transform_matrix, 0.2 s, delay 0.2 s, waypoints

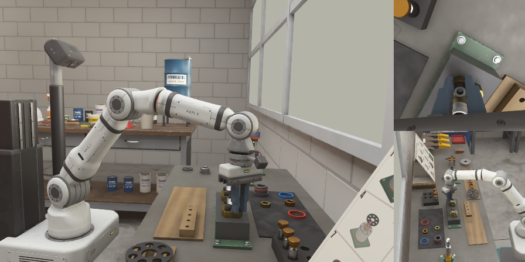R 666 -163 91, 0 0 -100, -78 -63 0, 15. Base. Camera 679 -957 397, -16 98 -13, 99 17 2
matrix: 0.632 -0.775 0.002 0.666 -0.775 -0.632 0.000 -0.163 0.001 -0.001 -1.000 0.091; gripper: 0.015
base: 0.000 0.000 0.000

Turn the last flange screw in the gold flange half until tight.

matrix: 0.814 -0.581 0.002 0.668 -0.581 -0.814 0.001 -0.160 0.001 -0.002 -1.000 0.091; gripper: 0.021
base: 0.000 0.000 -0.001
